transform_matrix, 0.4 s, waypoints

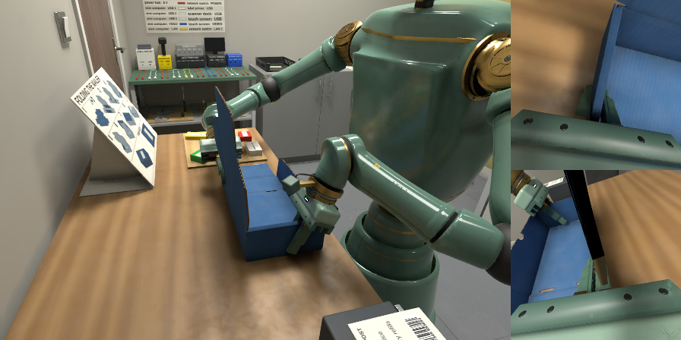R 535 -80 859, 10 87 -48, 99 -12 -2, 3. L 462 168 823, 42 -4 -91, -10 -100 0, 15. Base. Camera 703 612 1258, -30 -83 -47, -94 33 1
right matrix: 0.077 0.992 0.097 0.535 0.478 -0.122 0.870 -0.080 0.875 -0.021 -0.483 0.859; gripper: 0.003
left matrix: 0.902 -0.099 0.420 0.462 -0.091 -0.995 -0.038 0.168 0.422 -0.004 -0.907 0.823; gripper: 0.015
base: 0.000 0.000 0.000

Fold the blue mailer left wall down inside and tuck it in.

right matrix: 0.097 0.992 0.076 0.533 0.490 -0.115 0.864 -0.075 0.866 -0.047 -0.497 0.855; gripper: 0.000
left matrix: 0.901 -0.093 0.423 0.463 -0.082 -0.996 -0.044 0.166 0.425 0.005 -0.905 0.838; gripper: 0.008
